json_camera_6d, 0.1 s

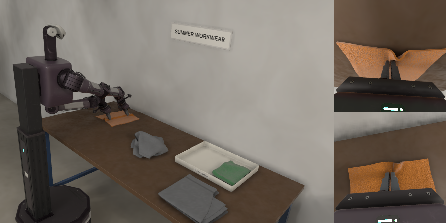R -340 23 2449, 26 75 61, 67 32 -67, 5. L -470 57 2336, 26 75 61, -67 -32 67, 5. Base. Camera 1757, 8 -93 -36
{"right": {"position": [-0.340, 0.023, 2.449], "rotation": [0.694, -0.584, 0.421, 0.673, 0.319, -0.668], "gripper": 0.005}, "left": {"position": [-0.470, 0.057, 2.336], "rotation": [-0.694, 0.584, -0.421, -0.673, -0.317, 0.668], "gripper": 0.005}, "base": [0.000, 0.000, 0.000]}

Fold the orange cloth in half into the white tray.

{"right": {"position": [-0.339, 0.026, 2.449], "rotation": [0.695, -0.581, 0.423, 0.672, 0.317, -0.669], "gripper": 0.006}, "left": {"position": [-0.470, 0.059, 2.337], "rotation": [-0.696, 0.579, -0.425, -0.673, -0.317, 0.669], "gripper": 0.006}, "base": [0.000, 0.000, 0.000]}
